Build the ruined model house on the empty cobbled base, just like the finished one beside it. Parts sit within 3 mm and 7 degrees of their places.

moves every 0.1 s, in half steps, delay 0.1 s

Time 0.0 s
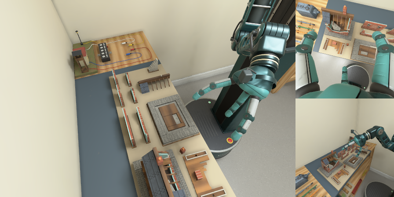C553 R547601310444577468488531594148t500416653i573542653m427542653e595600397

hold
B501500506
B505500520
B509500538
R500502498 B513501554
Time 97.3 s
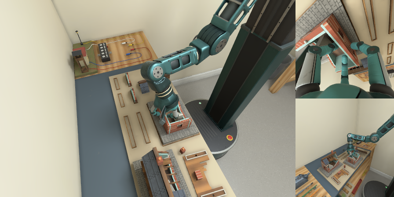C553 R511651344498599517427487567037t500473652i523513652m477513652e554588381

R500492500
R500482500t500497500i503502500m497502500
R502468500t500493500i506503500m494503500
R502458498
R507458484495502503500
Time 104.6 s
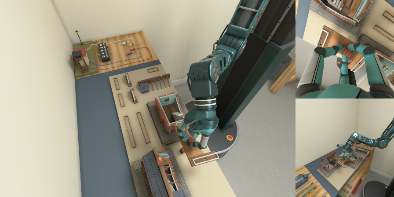C553 R530634307485597482472513595018t500485651i516509652m484509652e574595381

R461494596505498497500i486494493m514494493
R461502596i486494493m514494493
R463508594505498495500i485494493m515494493
R466514589507498492500i485495493m515494493
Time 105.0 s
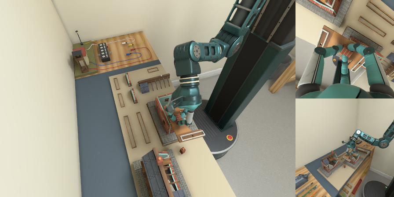C553 R522633327487598484471511595018t500485651i516509652m484509652e574598390

R467516576506498491500i485495493m515494493
R472518559506498491500i485495492m515494492
R478518539507498492500i485495492m515494492
R487516523i485495492m515495492
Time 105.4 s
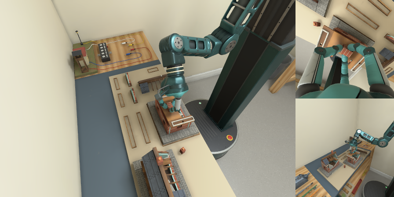C553 R515636342494599488470510595018t500485651i516509652m484509652e571598394

R495510513504500497500i485495493m515495493
Ri485495493m515495493
Ri485495493m515495493
Ri485495493m515495492
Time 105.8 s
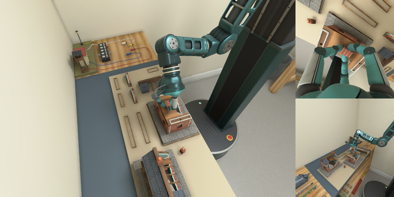C553 R514638344496599490470508595018t500485651i516509652m484509652e570597395

Ri485495493m515495492
R498500498i485495493m515495492
R498502498502498500500i485495493m515495493
R500504500i485495493m515495493
R500506500t500506498i485495493m515495493
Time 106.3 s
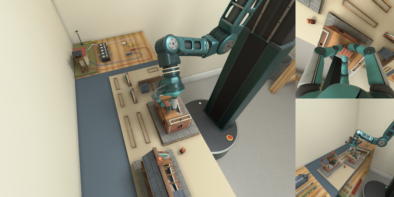C553 R514638344496599490470508595018t500485651i516509652m484509652e569597394

R500508500i485495493m515495493
R500508500i485495493m515495492
R500508500i485495493m515495492
R500506500i485495493m515495492
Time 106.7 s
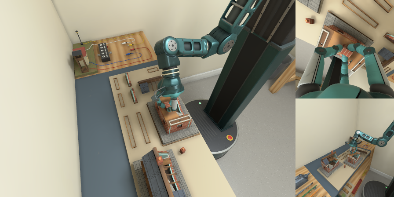C553 R514640344496599491469507595018t500485652i516509652m484509652e569597394

R502504500i485495493m515495493
Rt500506497i485495493m515495493
R500500500500498500500i485495493m516495493
R500500500i485495493m516495492
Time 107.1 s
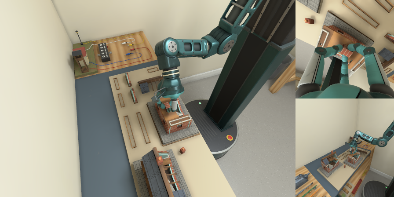C553 R514641344496599491469508595018t500485652i516509652m484509652e569597394

Ri485495493m516495492
Rt500503499i492498497m508497497
Rt500500501i499500500m500500501
Rt500499500i501500500m499500500
R500502500t500498500i501501500m499501500
Rt500498499i501501499m498501499
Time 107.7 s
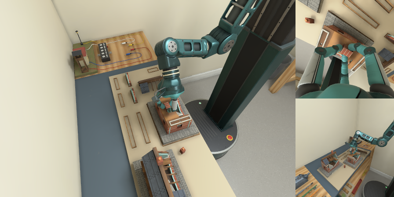C553 R514641344496599491469508595021t500484652i517510652m483510652e569597394

Rt500497500i502501500
Rt500490500i508505500m492505500
Rt500489500i509505500m491505500
Rt500491500i506504500m493504500
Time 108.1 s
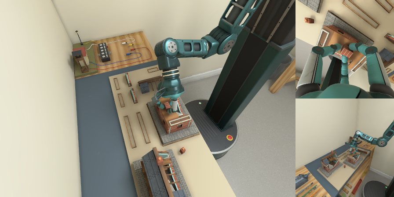C553 R514641344496599491469508595032t500477652i522512652m479512652e569597394

Rt500495500m497502500
hold
hold
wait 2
R500490502
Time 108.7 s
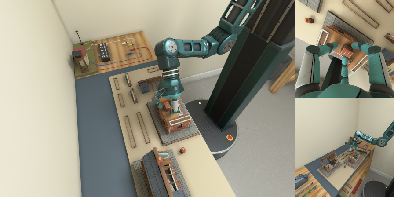C553 R514641344496599491469508595044t500470652i526515652m474515652e569597394

R501480504500502502500t500503499i496497499m504497499
R499468513499510504500t500501501i499500501m501500501
R499462525497516507500t500501500i498499500m502499500
R496466538496524509500t500506499i493496498m507496498
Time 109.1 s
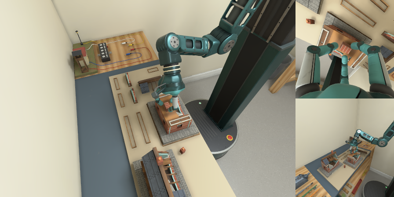C553 R514636346493599490473508596040t500471652i524514652m476514652e570597395

R494476548494530511500t500501500i501500500m500500501
R491486555492534512500m499501501
R486494558492536512500t500497501
R479502557494536511500i502501501
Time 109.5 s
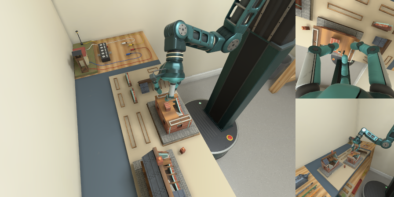C553 R512631356483598488494511599038t500473652i524514652m477513653e578600400

R474506559494536509500
R466512560493538508500
R460516562493538506500
R454520563495538505500
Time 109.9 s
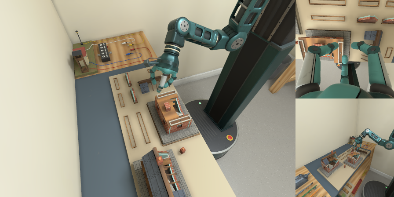C553 R506633369474596489520517597040t500472652i525514653m476514653e585601404

R446522563495538503500
R441524561496538501500
R439524562498540500500
R439524560498540500500
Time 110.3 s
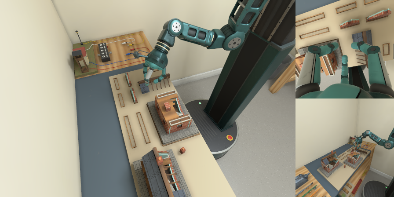C553 R494638382470595493545521587040t500472652i525514653m476514653e584601406

R441522559500538500500
R443520557500538500500
R444518557502540502500
R448518556502540502500
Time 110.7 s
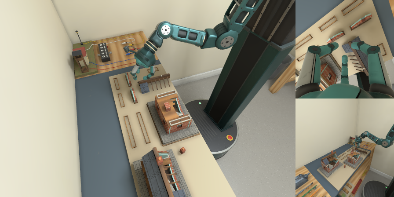C553 R481643395470595501568521570040t500472652i525514653m476514653e577600407

R452518553504540501500
R455520550504538501500
R458520546506536501500
R465520540508530500500
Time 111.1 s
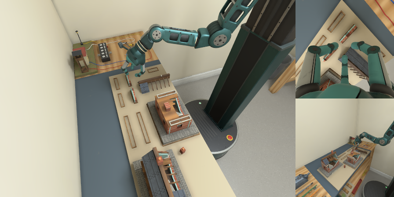C553 R471647406472595511585520548040t500472652i525514653m476514653e570598407

R473520528508524498500
R483516518506516499500
R490510510504510499500
R497504505
